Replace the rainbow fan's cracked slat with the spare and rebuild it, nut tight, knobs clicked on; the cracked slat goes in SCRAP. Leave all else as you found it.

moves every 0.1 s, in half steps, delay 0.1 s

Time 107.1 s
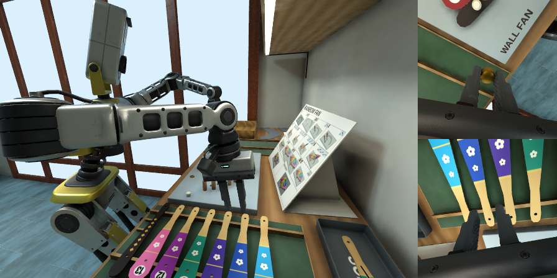C516 R510577347510599497404511526024e440520313 L507571493500600500400500498019e450500535

R436548519504500517500
R464552512
R486540504502500504500
R497524500
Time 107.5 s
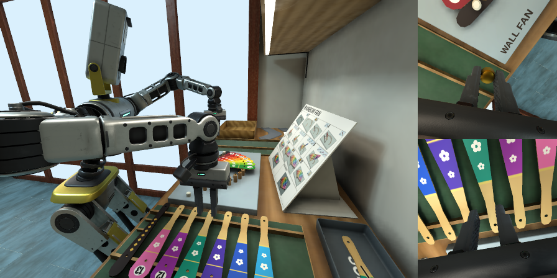C516 R498585351501600499403501526024e438523312 L507571493500600500400500498019e450500535

hold
hold
hold
R500514500
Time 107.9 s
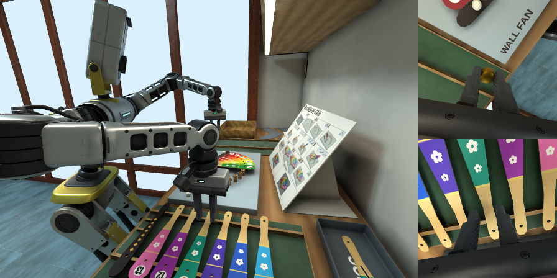C516 R498587351500600500403500526024e438524312 L507571493500600500400500498019e450500535

R502528501
R500528500
R500518500
R500508500
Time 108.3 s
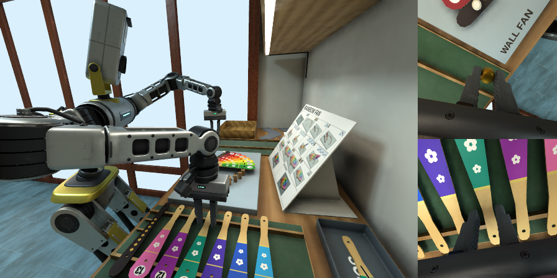C516 R498592351500600500403500526024e439525312 L507571493500600500400500498019e450500535

hold
hold
R500500500500500500476
hold
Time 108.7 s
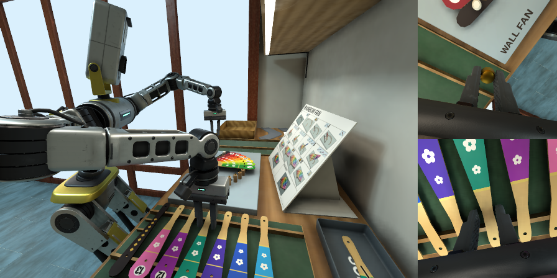C516 R498593351500600500403500526023e439525312 L507571493500600500400500498019e450500535

hold
hold
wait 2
R500478500
R502454501
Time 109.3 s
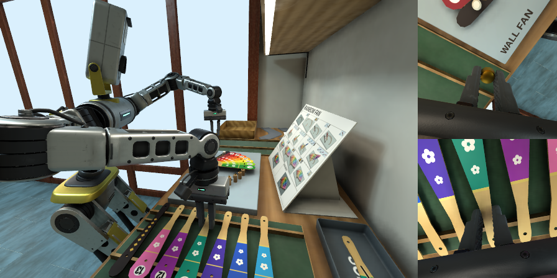C516 R498591351500600500403500526015e438524312 L507571493500600500400500498019e450500535

R501428508e500478503
R500418521500498500500e505470507
R502430535500486500500
R502456547499472502500
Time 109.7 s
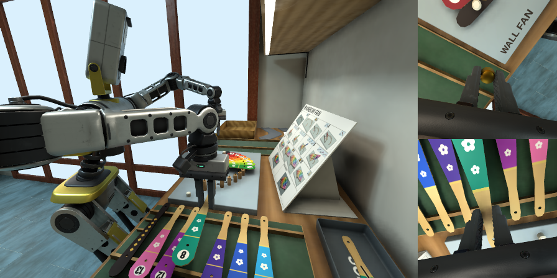C516 R498576355501600500402501522015e439519313 L507571493500600500400500498019e450500535

R502478559499464502500
R504492569502462501500
R505498575502462501500
R505500575500462500500
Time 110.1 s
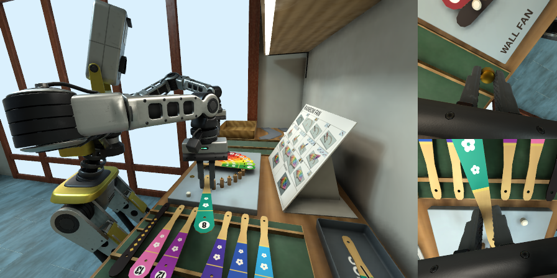C516 R499573369500600500400500495015e448515319 L507571493500600500400500498019e450500535

R504500576500462500500
R504500576501462498500e545482540
R504500576501462498500e543480545
R504500576502464501500
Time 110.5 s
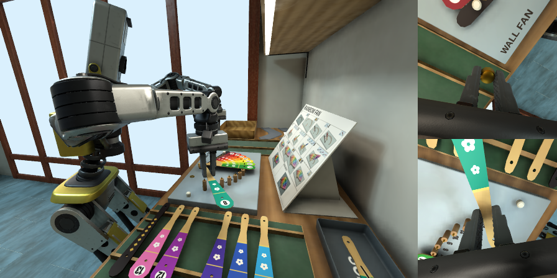C516 R500573385500600499406500467015e457511327 L507571493500600500400500498019e450500535

R505500578502464501500
R505500578500462500500
R504500576501462498500
R505500575501462498500
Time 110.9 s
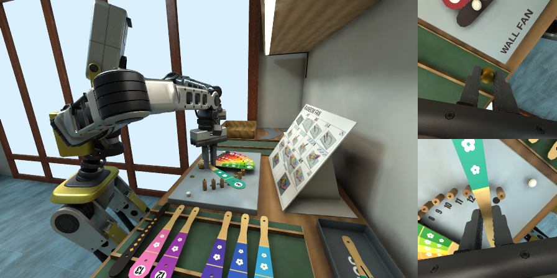C516 R501573402500600500418500442015e467510339 L507571493500600500400500498019e450500535

R505500575500462500500e535492561
R504500576500462500500e532492564
R504500576500462500500
R505500575500464500500
